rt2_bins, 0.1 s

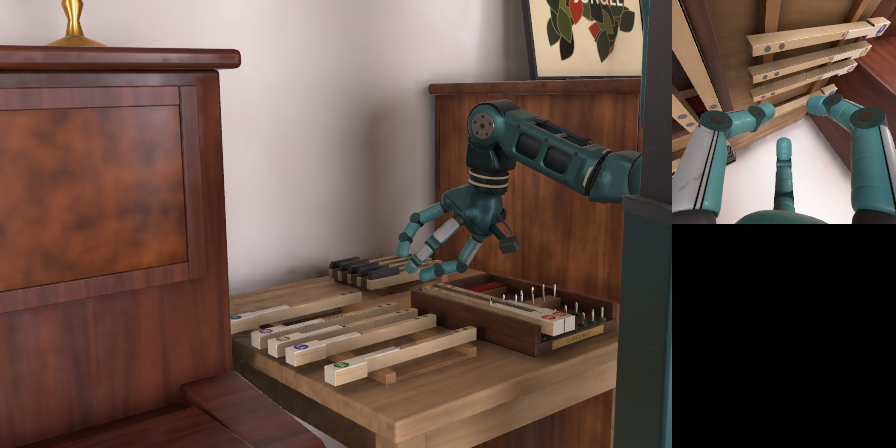R 286 271 105, 9 69 -71, -14 72 68, 43, tips 0 -20 152, 30 17 152, -31 18 152. Base. Camera -845 481 371, 98 -7 -17, -8 -100 -2

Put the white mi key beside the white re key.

0 127 132 126 117 114 165 180 128 128 128 128 128 128 128 128 128 128 128 128
